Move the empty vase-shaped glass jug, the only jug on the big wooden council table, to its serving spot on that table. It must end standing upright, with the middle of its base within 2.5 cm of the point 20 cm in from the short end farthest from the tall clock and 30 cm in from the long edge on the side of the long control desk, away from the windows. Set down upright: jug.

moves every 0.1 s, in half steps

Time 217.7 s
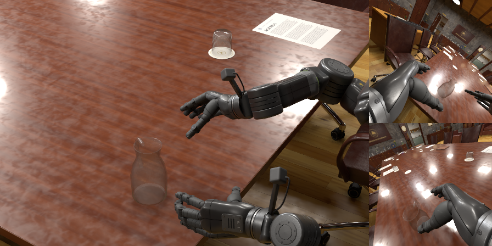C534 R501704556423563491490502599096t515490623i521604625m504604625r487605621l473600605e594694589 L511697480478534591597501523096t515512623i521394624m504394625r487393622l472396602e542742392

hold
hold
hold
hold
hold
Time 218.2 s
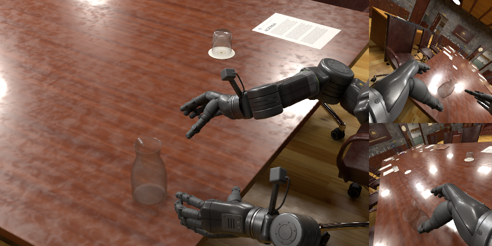C534 R501704556423563491490502599096t515490623i521604625m504604625r487605621l473600604e594694589 L511697480478534591597501523096t515512623i521394624m504394625r487393622l472396602e542742392

hold
hold
hold
hold
hold
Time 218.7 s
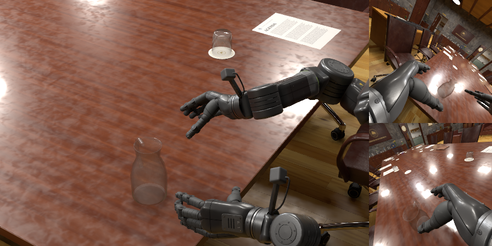C534 R501704556423563491490502599096t515490623i521604625m504604625r487605621l473600604e594694589 L511697480478534591597501523096t515512623i521394624m504394625r487393622l472396602e542742392

done
